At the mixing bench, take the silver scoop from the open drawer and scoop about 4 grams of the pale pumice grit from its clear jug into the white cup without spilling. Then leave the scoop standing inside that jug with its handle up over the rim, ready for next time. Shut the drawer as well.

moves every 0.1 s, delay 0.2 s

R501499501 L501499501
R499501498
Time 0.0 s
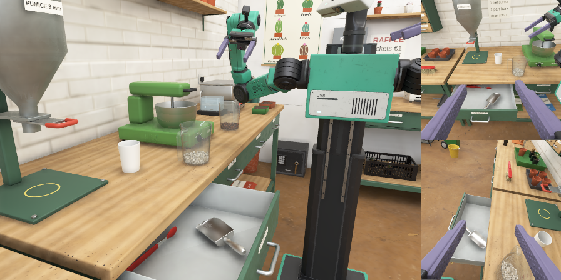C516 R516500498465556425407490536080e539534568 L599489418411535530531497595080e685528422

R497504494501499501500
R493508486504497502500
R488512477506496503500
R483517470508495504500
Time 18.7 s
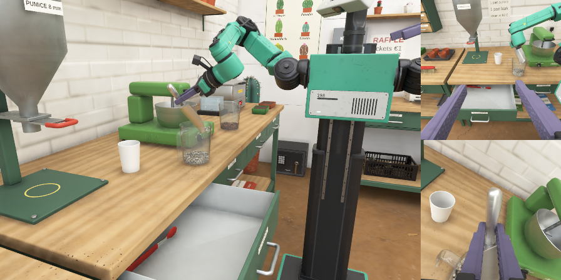C516 R469537511425552540522462590016e531476550 L599488418411535530531497595080e685528422

R492500490503489486500
R494500489502488486500
R495500488501487487500
R495499488502487487500
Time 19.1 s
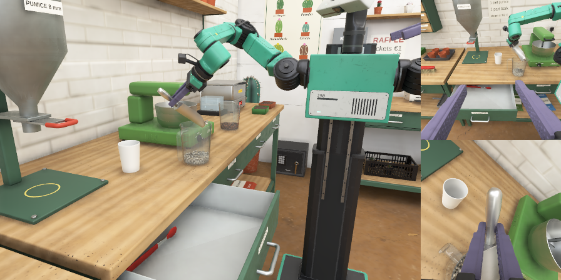C516 R464538506434567533498454589016e530478551 L599489418411535530531497595080e685528422

R493499486502487489500
R489500482501486491500
R483500477501484494500
R478499472501483497500
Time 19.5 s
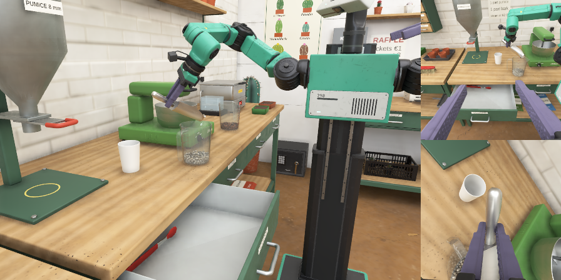C516 R461538500442578523472455585016e528480551 L599489418411535530531497595080e685528422

R475499469500482500500
R474500467500482501500
R474499467500482501500
R473499466499481501500
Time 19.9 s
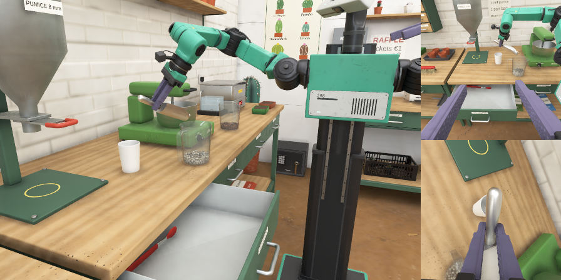C516 R450538487442581508449456574016e521486546 L599489418411535530531497595080e685528422

R473499466499481501500
R474499467500482501500e485518478
R474499469500482501500e489506474
R475499469499483501500e493496471
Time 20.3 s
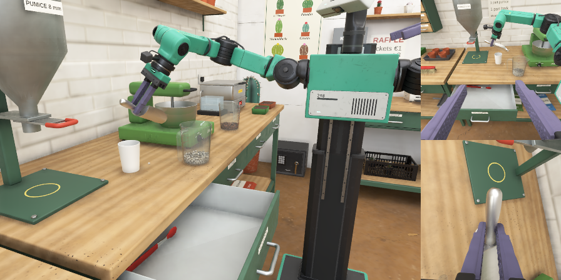C516 R438539472442581492430456557016e513494539 L599489418411535530531497595080e685528422

R478498470499484501500
R481498473499485502500
R487498480499489502500
R493497487499493501500
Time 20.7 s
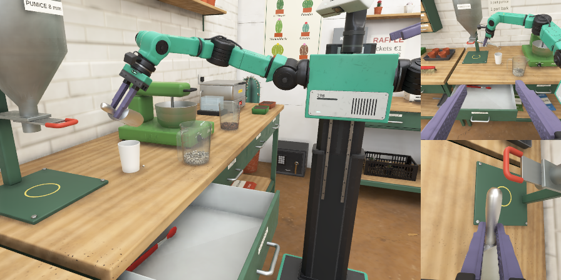C516 R426540458447581477418456536016e509494523 L599489418411535530531497595080e685528422

R498497494
hold
R502498500
hold
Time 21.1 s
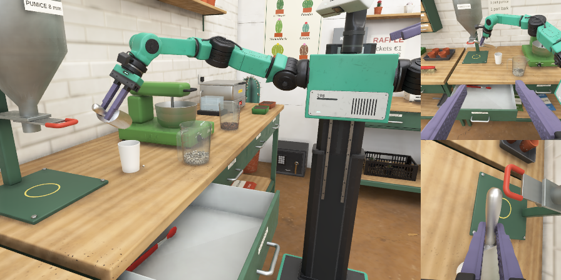C516 R423539454448581473416456531016e508495519 L599489418411535530531497595080e685528422

hold
hold
hold
R503498501
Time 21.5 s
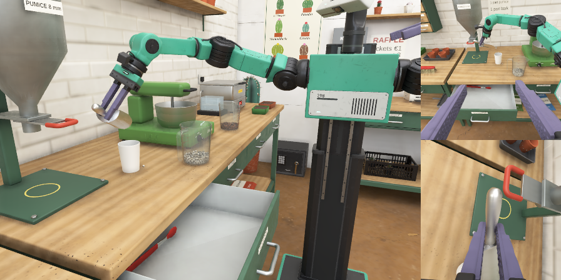C516 R423539454448581473416456531016e508495519 L599489418411535530531497595080e685528422

R503498500
hold
hold
hold
